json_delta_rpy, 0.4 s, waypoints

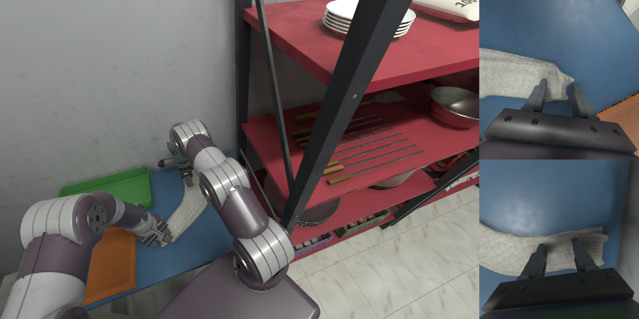R 555 -281 836, -1 0 -100, 90 -44 -1, 50. L 407 -48 837, 2 -11 -99, -13 99 -11, 47. Base. Camera -1 -57 1624, 46 -46 -76, -71 -71 0

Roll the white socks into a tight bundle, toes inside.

{"right": {"position": {"x": -1.0, "y": 1.0, "z": -3.7}}, "left": {"position": {"x": 1.7, "y": -7.5, "z": -5.2}, "rotation": {"roll": -0.2, "pitch": -0.3, "yaw": 0.0}, "grip": 0.21}, "base": {"forward": 0.1, "left": 0.1, "turn_left": 0.0}}
